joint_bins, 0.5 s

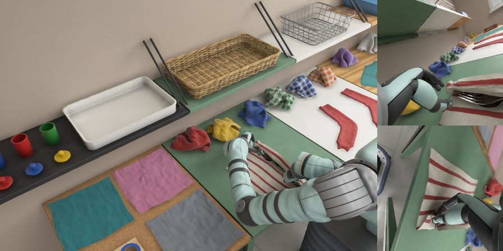R joints 21 -4 -54 104 38 -150 56, 323 -15 37, 0 -71 -71, 71 50 -50, 0, tips 14 36 105, 19 46 105, 2 39 106. L joints 42 22 -35 74 85 -44 -9, 558 -2 53, 0 -50 -87, -70 62 -35, 31, tips 13 -18 104, 18 -61 105, 4 -61 105. Torso joints 237. Base. Camera -129 776 1028, 63 -43 -65, -58 -81 -4

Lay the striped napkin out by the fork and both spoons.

128 128 128 128 128 128 128 1 128 128 128 128 128 128 128 128 128 136 155 120 163 101 95 187 98 128 128 128 128 128 128 128 128 128 128 128 128 128
